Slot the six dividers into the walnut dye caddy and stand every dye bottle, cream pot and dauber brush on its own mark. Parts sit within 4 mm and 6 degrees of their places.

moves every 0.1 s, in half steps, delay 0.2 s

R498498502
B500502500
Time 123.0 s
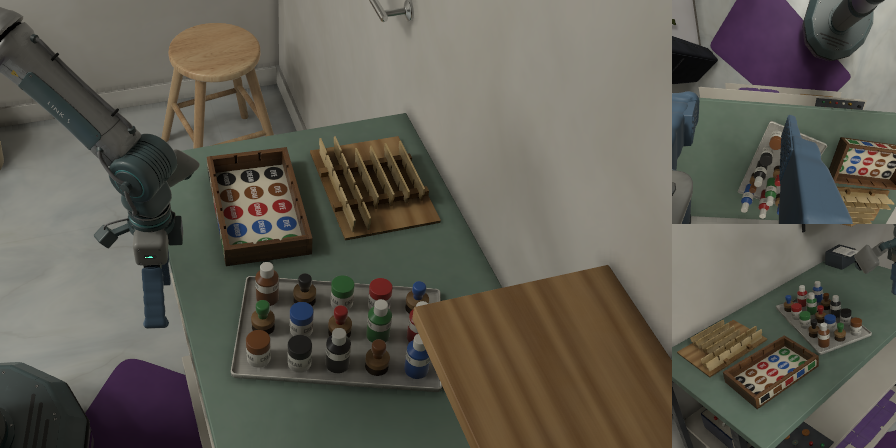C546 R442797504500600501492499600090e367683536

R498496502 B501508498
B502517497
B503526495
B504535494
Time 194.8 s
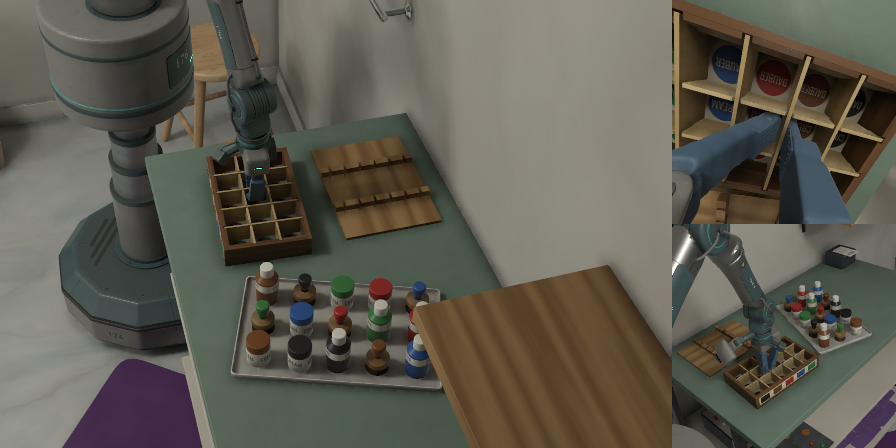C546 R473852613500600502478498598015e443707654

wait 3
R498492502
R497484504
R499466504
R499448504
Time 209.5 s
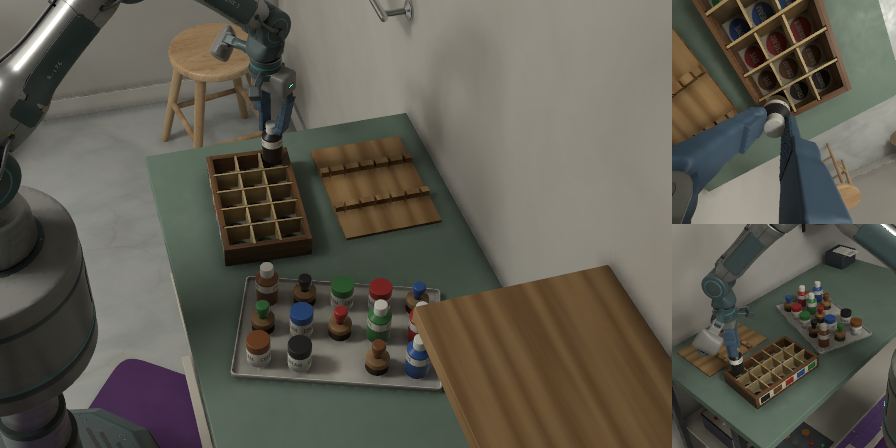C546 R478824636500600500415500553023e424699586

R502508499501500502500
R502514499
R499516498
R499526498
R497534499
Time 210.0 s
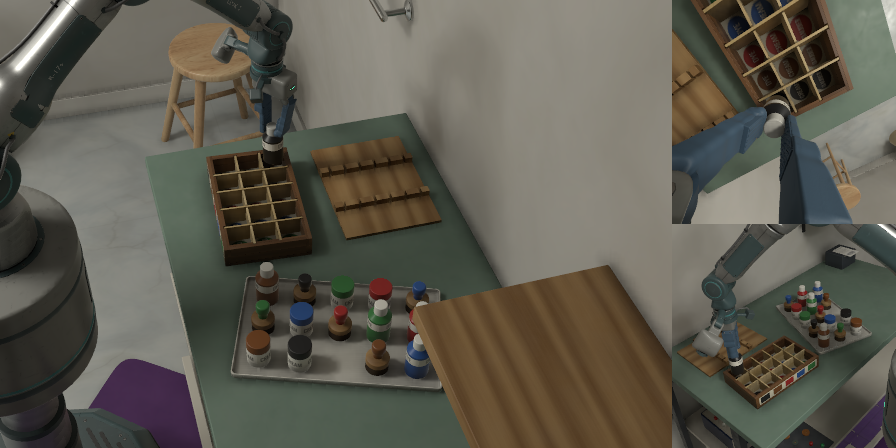C546 R478826637499600500415499553023e425700586

R499538498
R499534498
R499524498
R499514498
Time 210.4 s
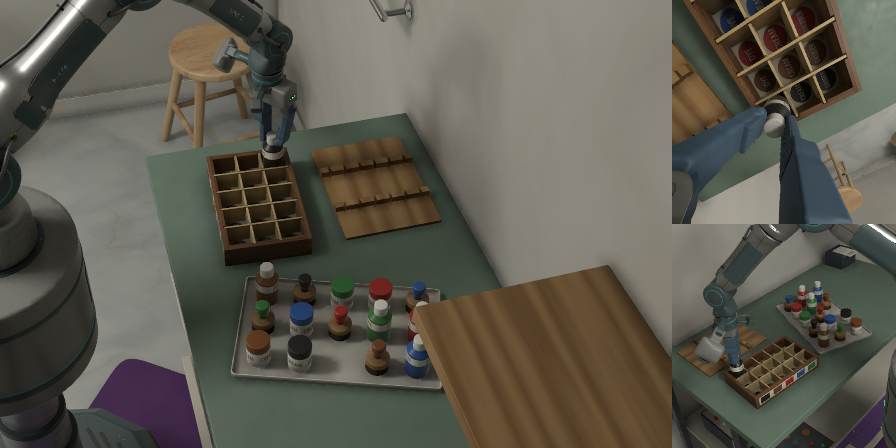C546 R478833637499600500415499553023e427704588

R498506497
hold
hold
R499500498500500500511
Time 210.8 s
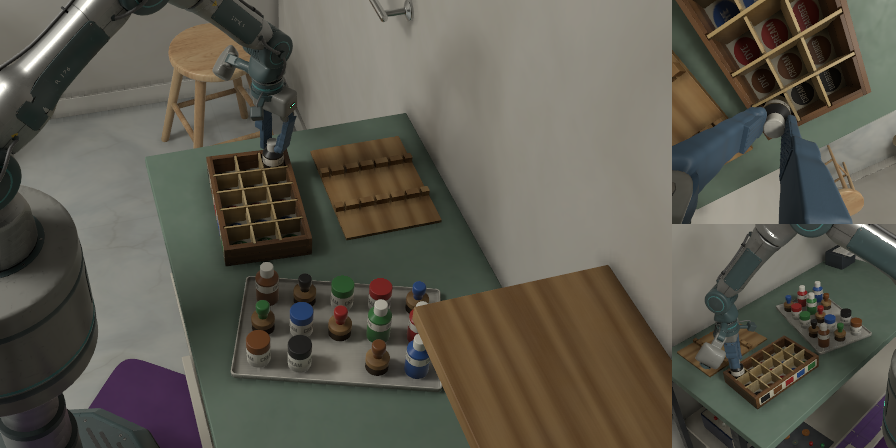C546 R478837637499600500415499553023e428706589

hold
hold
hold
hold
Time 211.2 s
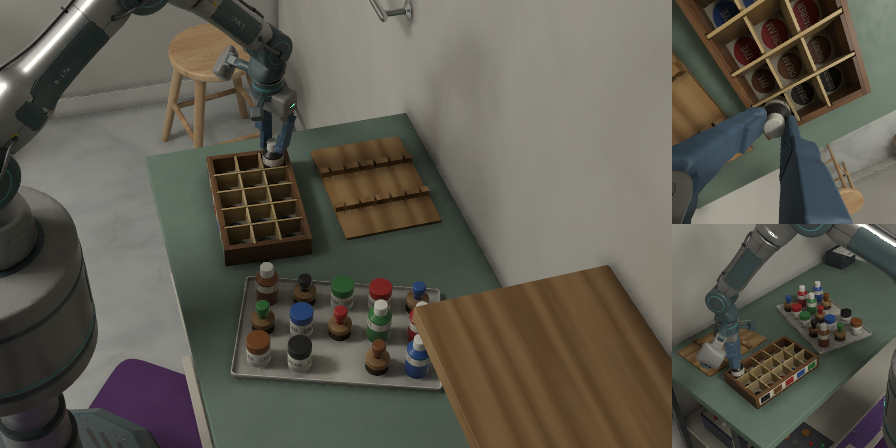C546 R478837637499600501415499553025e428706589

hold
hold
R497492499
R496486498
R496466498
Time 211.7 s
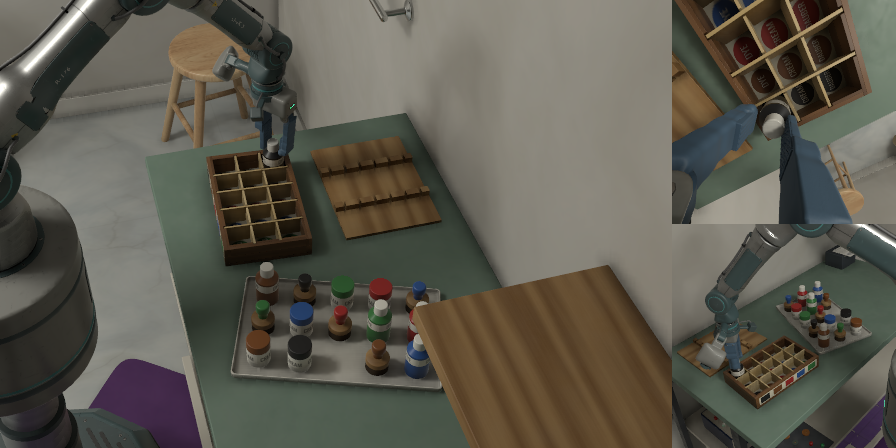C546 R478837637499600501415499553034e428706589

R499450491
R503450475500502500500
R510464451500504500500
R517482425500508500500
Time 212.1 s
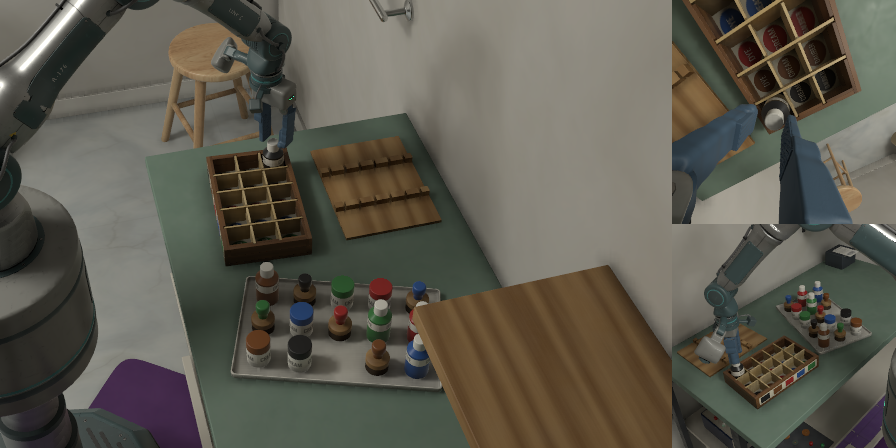C546 R478830636499600501415499553034e426703588

R520494406500508500500
R522504389500510500500
R522508385498510501500
R524508382498510501500
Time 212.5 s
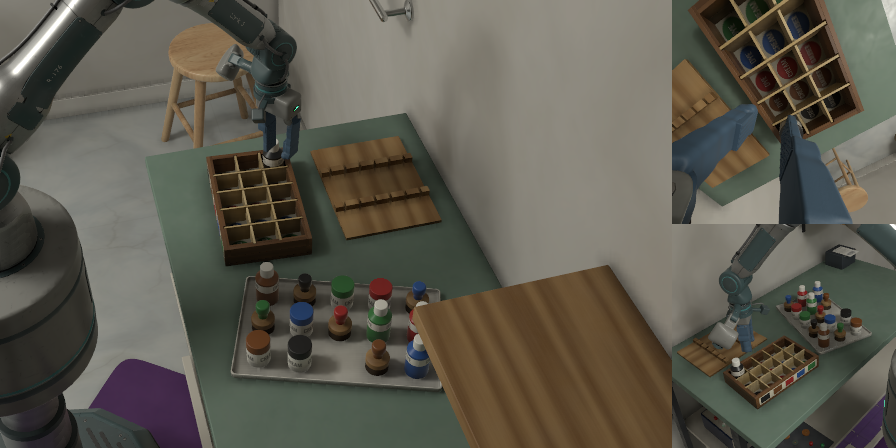C546 R481827621499600501418499557034e427697580

R524508385499510498500
R523508383499510498500
R522508384499510498500
R523508384497510500500
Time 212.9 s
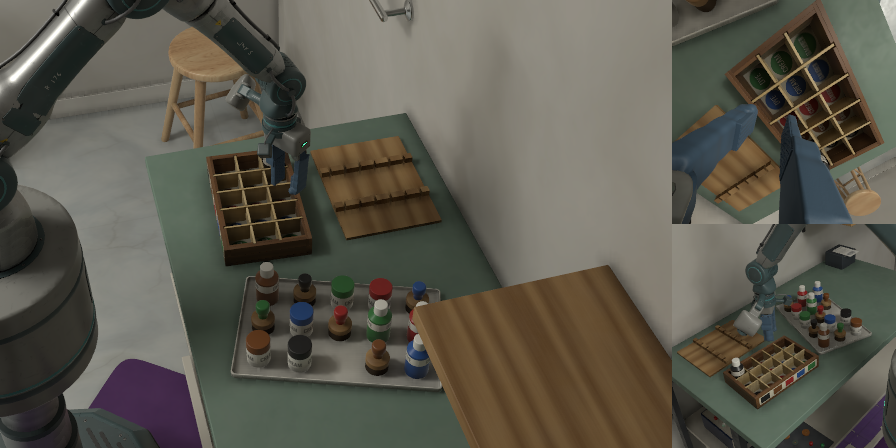C546 R487829598500600501422499563034e431693568

R524508384497510500500
R522508384497510500500
R522508385499510499500
R521508392499508499500
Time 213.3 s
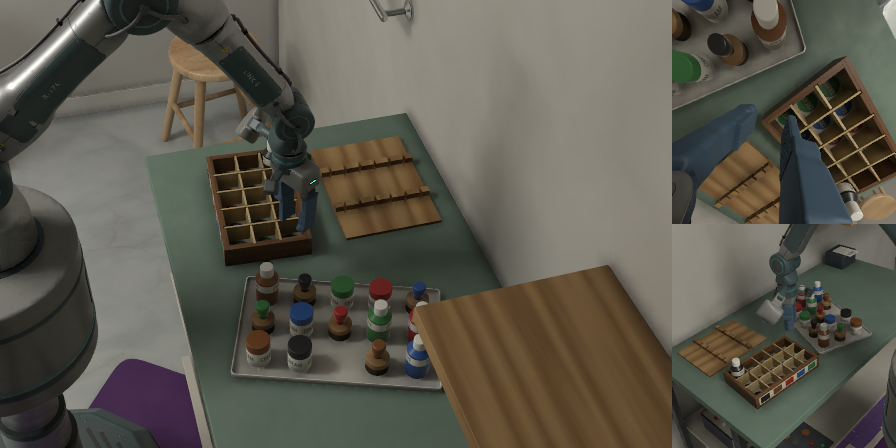C546 R492832575500600501427499568034e435692556

R519510403499508499500
R515516425499506499500
R509520448499506499500
R502514474
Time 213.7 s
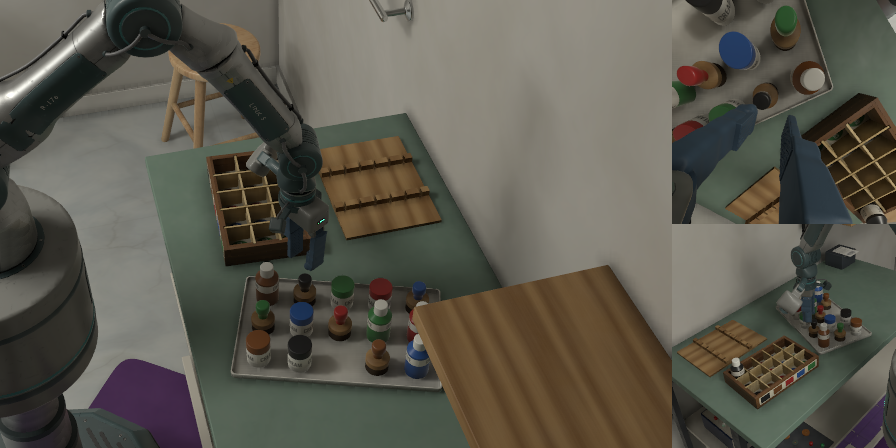C546 R497834554500600501431499572034e439693544

hold
hold
hold
R497498500
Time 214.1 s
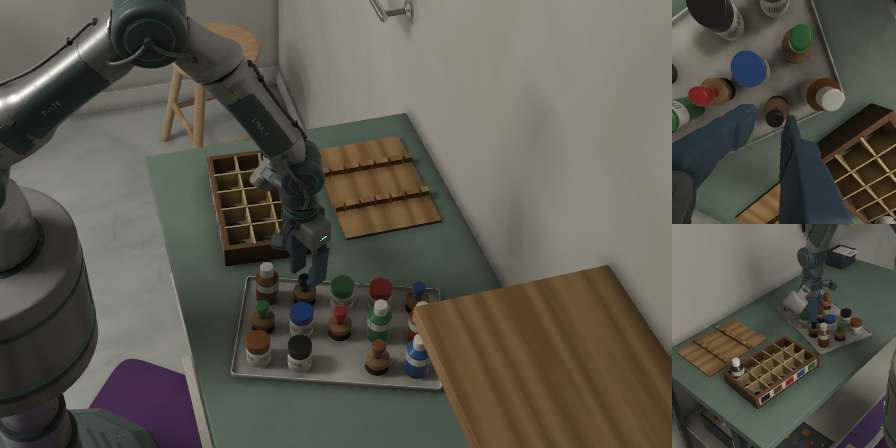C546 R498837549500600500432500574034e442695541

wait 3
R497496503
hold
hold
R497498500
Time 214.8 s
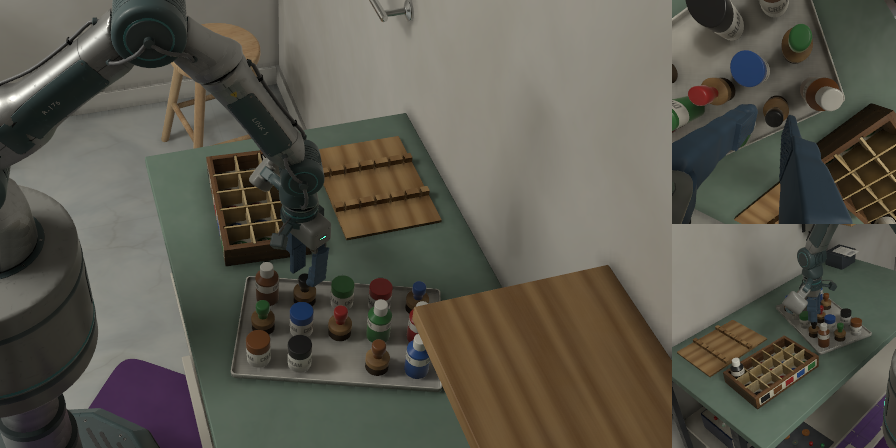C546 R498837549500600500432500574034e442695541

hold
R497502500
R496506502499498501500
R496516502
R497526500
R497528500
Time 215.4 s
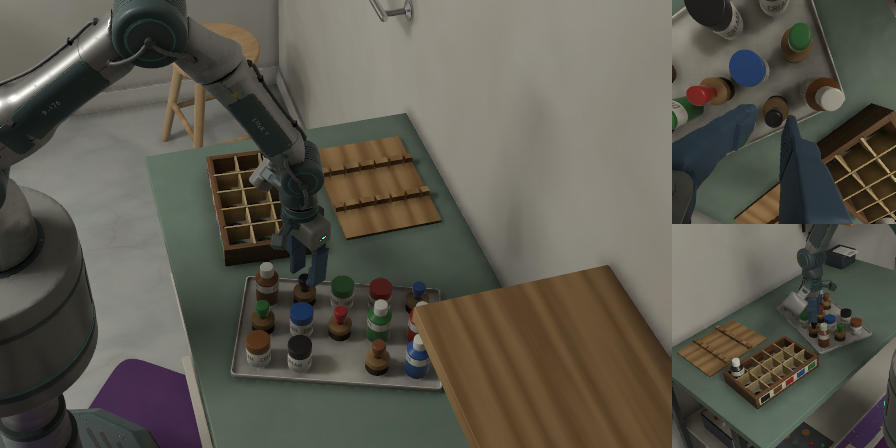C546 R497838549500600500432500573034e442696541

R499522499
R499514499
R500508497
hold
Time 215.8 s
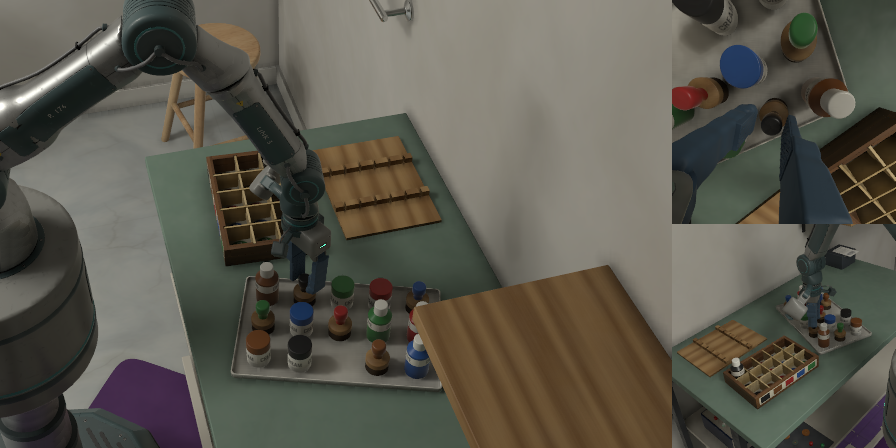C546 R497843549499600499432500573034e445699542

hold
hold
R497498500500500500486
hold
hold
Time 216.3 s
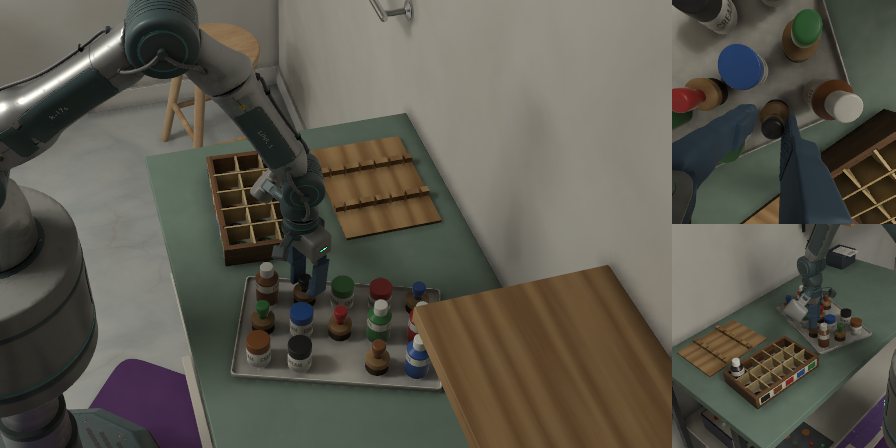C546 R498844548500600500432500573034e446700542

hold
R497496500501500499493
hold
hold
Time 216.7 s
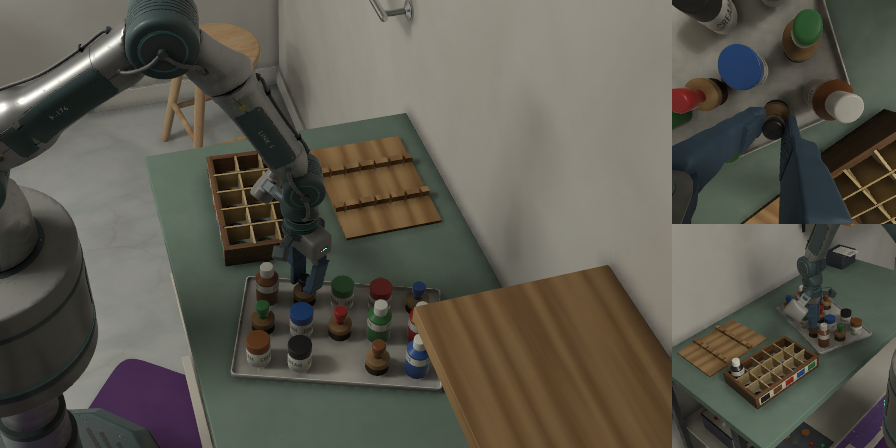C546 R498845548500600500432500573024e446700541

hold
R497482503
R495464506
R488448519
R478446535
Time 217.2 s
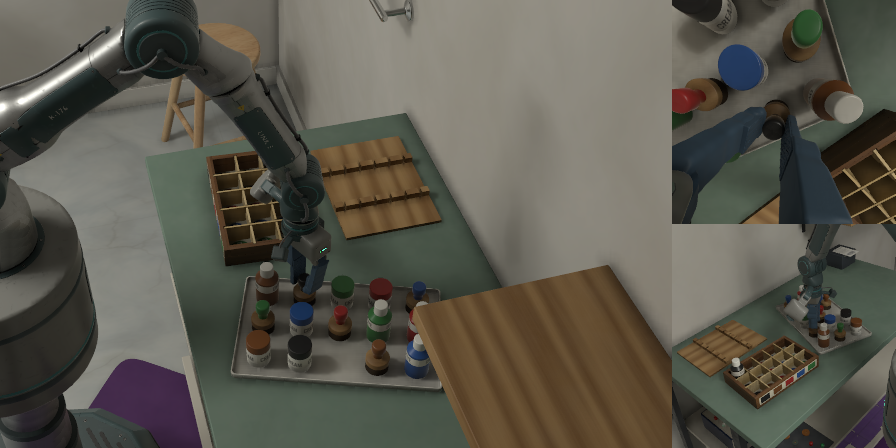C546 R498844548500600500432500573024e445700541

R466450559
R458456576
R452462589
R449470592
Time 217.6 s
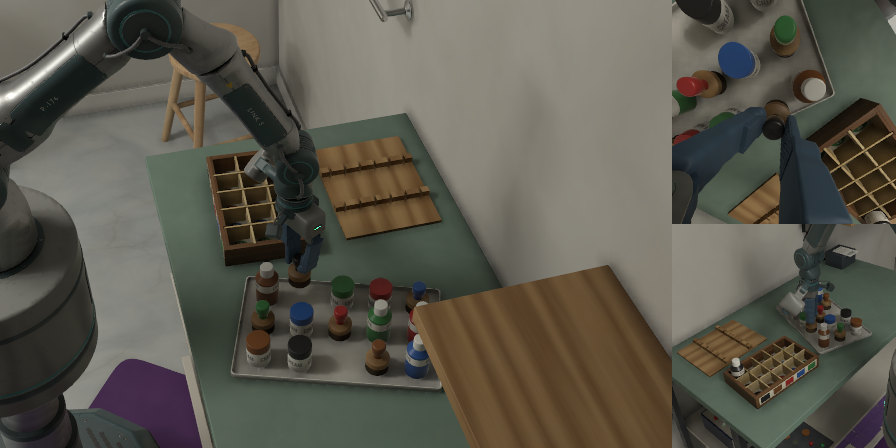C546 R494834555500600500432500573024e439692544

R446482595
R445492596
R446496598
R446496598
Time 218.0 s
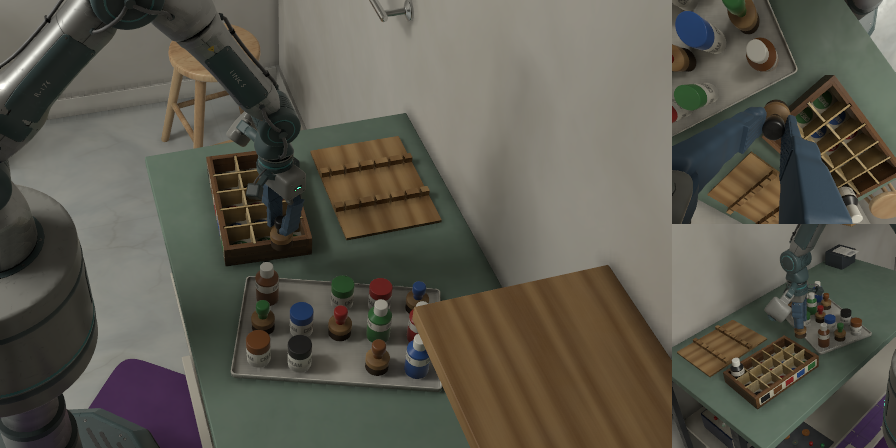C546 R485828573500600500432501573024e431687554

R446498598
R446498598
R446498598
R446498598
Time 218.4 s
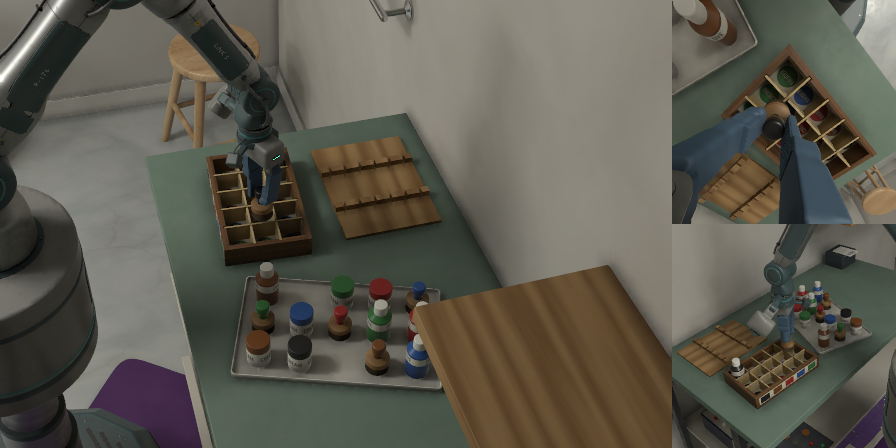C546 R474828593500600499432501573024e425686565

R445498596
R446498595
R451498589
R457500580
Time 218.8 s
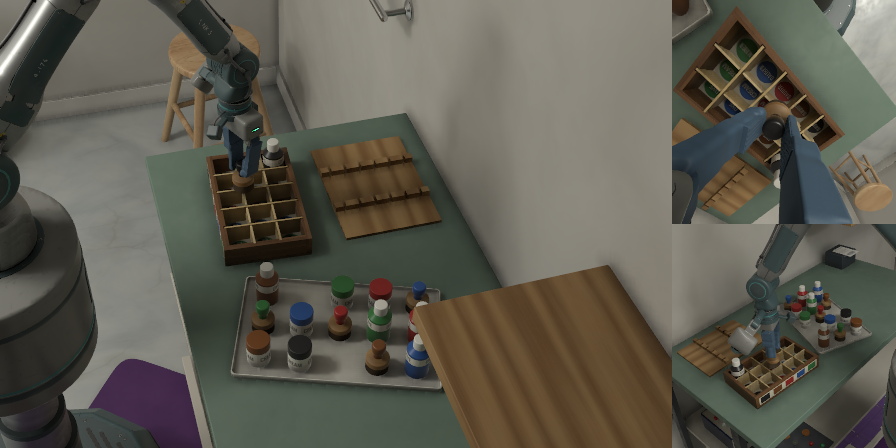C546 R463828612500600499432501573024e419687576

R465508563
R476512543
R488510522
hold
